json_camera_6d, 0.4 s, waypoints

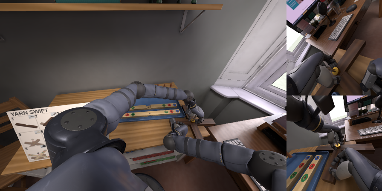R 238 193 672, -1 -12 99, 100 -3 1, 1, tips 19 34 124, 17 56 124, 6 44 73, -10 41 65, -21 39 58. L 355 178 679, -1 72 70, -94 -24 24, 34, tips 16 -22 124, 24 -71 125, 6 -70 125, -10 -42 59, -22 -40 54. Base. Head 46 44. Camera 637, 0 -72 -69
{"right": {"position": [0.238, 0.193, 0.672], "rotation": [-0.026, -0.993, -0.118, 1.000, -0.027, 0.009], "gripper": 0.001, "thumb": [0.019, 0.034, 0.124], "index": [0.017, 0.056, 0.124], "middle": [0.006, 0.044, 0.073], "ring": [-0.010, 0.041, 0.065], "little": [-0.021, 0.039, 0.058]}, "left": {"position": [0.355, 0.178, 0.679], "rotation": [-0.341, 0.653, -0.676, -0.940, -0.243, 0.239], "gripper": 0.034, "thumb": [0.016, -0.022, 0.124], "index": [0.024, -0.071, 0.125], "middle": [0.006, -0.070, 0.125], "ring": [-0.010, -0.042, 0.059], "little": [-0.022, -0.040, 0.054]}, "base": [0.000, 0.000, 0.000], "head": [0.803, 0.763]}

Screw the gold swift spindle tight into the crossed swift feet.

{"right": {"position": [0.237, 0.202, 0.680], "rotation": [-0.019, -0.995, -0.097, 1.000, -0.021, 0.019], "gripper": 0.006, "thumb": [0.015, 0.032, 0.124], "index": [0.015, 0.061, 0.125], "middle": [0.006, 0.044, 0.073], "ring": [-0.010, 0.041, 0.065], "little": [-0.021, 0.039, 0.058]}, "left": {"position": [0.357, 0.179, 0.680], "rotation": [0.246, 0.667, -0.703, -0.969, 0.166, -0.182], "gripper": 0.034, "thumb": [0.015, -0.022, 0.124], "index": [0.024, -0.071, 0.125], "middle": [0.006, -0.072, 0.125], "ring": [-0.010, -0.041, 0.065], "little": [-0.021, -0.039, 0.058]}, "base": [0.000, 0.000, 0.000], "head": [0.802, 0.763]}
